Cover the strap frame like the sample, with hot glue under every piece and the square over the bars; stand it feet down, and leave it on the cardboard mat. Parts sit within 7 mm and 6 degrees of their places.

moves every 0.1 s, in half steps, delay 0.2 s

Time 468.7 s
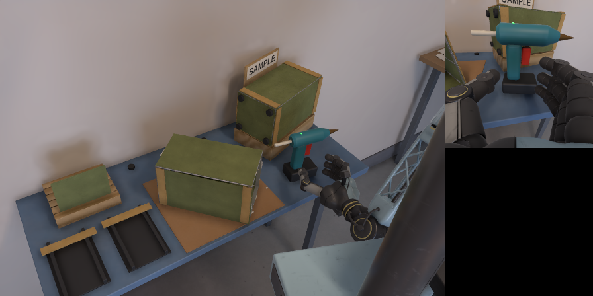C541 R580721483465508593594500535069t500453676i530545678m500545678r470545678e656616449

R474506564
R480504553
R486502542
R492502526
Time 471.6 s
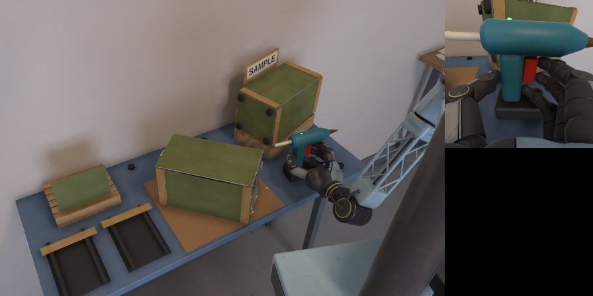C541 R573723501465508593594500535061t500456676i530540678m500540678r470515679e649614453

Rt500508498i500496499m500496499r500497497
Rt500512498i500494499m500495499r500496497
Rt500511498i500495499r500495498
Ri500495499m500495499r500494498
hold
Rm500496500
hold
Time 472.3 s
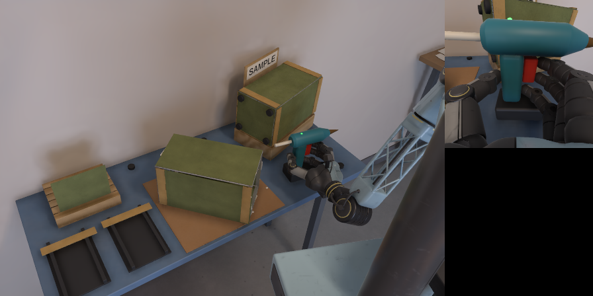C541 R573723501465508593594500535057t500458676i530538678m500538678r470515678e649614453

R500496500
R500484500
R500470500500496500500
R505462496508478503500e472448502
R509462491516458506500e458444508
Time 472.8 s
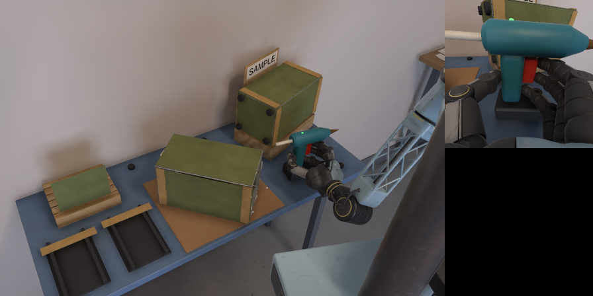C541 R573721501465509593593500536056t500458676i530538678m500538678r470515678e649613453

R511464486515446504500e477450497
R515464476511444504500e499456487
R518460461503442503500
R515452451496438500500
